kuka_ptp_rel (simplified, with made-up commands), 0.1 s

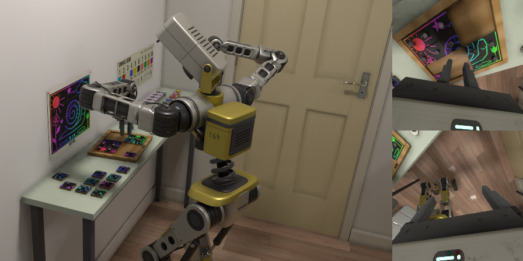R joints -3 107 34 131 -57 100 -131, 269 -300 256, 0 0 -100, 0 -100 0, 110. L joints 94 19 -100 92 -86 81 -118, 446 37 75, 1 0 -100, -17 -99 0, 26. Torso joints 353. Base. Camera -942 1292 904, 57 -72 -39, -76 -65 9

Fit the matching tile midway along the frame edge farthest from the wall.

R: PTP_REL {A1 0.00, A2 -0.06, A3 -0.04, A4 0.00, A5 -0.05, A6 0.02, A7 -0.03}
L: PTP_REL {A1 0.31, A2 4.85, A3 -0.34, A4 4.69, A5 -0.29, A6 -0.14, A7 4.76}
